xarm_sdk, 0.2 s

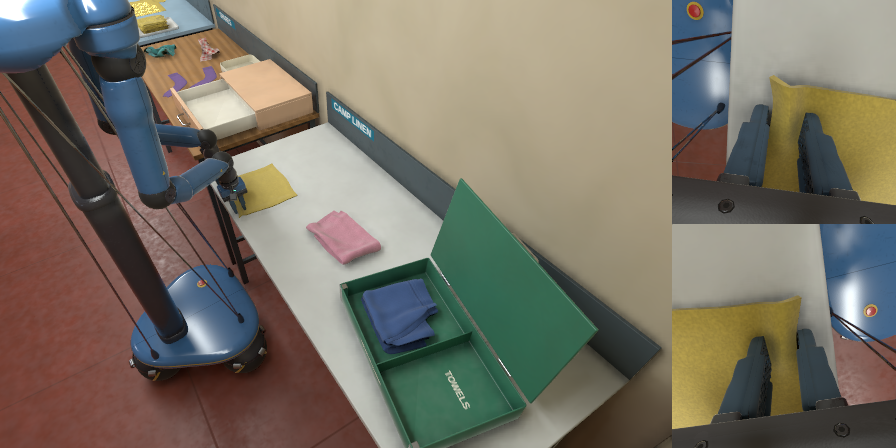R 300 -75 15, 7 -1 -100, -99 8 -7, 24. L 313 96 14, 8 -1 -100, 99 -7 8, 27. Base. Camera -36 -1313 1111, 38 60 -70, 83 -56 -4
right.set_servo_cartesian([299.5, -74.6, 15.5, -176.0, 0.0, -94.5])
right.set_gripper_position(221)
left.set_servo_cartesian([312.7, 96.4, 14.4, 175.6, 0.4, 86.2])
left.set_gripper_position(243)
base.move(0.0, 0.0, 0.0)

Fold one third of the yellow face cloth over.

right.set_servo_cartesian([300.5, -74.3, 14.4, -176.0, 0.0, -94.5])
right.set_gripper_position(173)
left.set_servo_cartesian([312.8, 96.4, 12.8, 176.0, 0.2, 86.2])
left.set_gripper_position(199)
